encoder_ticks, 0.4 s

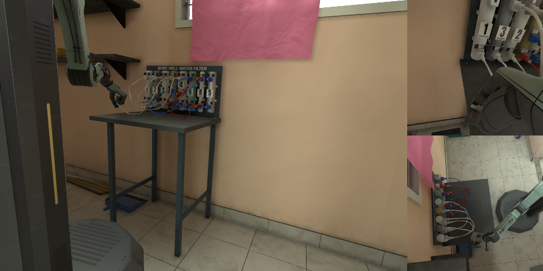R joints -29 18 86 -28 -71 78, 681 243 770, 25 30 -92, 76 -65 -1, 0, tips 19 49 147, 25 62 149, 8 54 75, -14 52 67. Torso joints 594. Base. Camera -565 -648 887, 95 23 -20, 24 -97 5
1722,2249,3023,1728,1236,2938,0,19,49,147,25,62,149,8,54,75,-14,52,67,594,0,0,2048

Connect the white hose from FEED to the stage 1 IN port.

1723,2237,2999,1731,1274,2923,0,21,55,145,24,56,147,8,55,75,-14,52,67,594,0,0,2048
